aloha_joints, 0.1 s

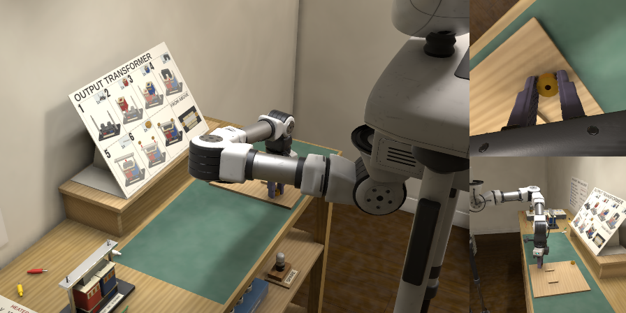R joints -20 93 103 118 94 77 -74, 582 -260 26, 1 0 -100, 40 92 0, 23. Torso joints 660. Base. Camera 16 1046 1016, 40 -75 -52, -88 -47 0
[-0.356, 1.621, 1.795, 2.053, 1.639, 1.348, -1.285, 0.21, 0.660, 0.000, 0.000, 0.000]

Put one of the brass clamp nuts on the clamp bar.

[-0.439, 1.666, 1.737, 2.085, 1.577, 1.379, -1.425, 0.13, 0.661, 0.000, 0.000, 0.000]
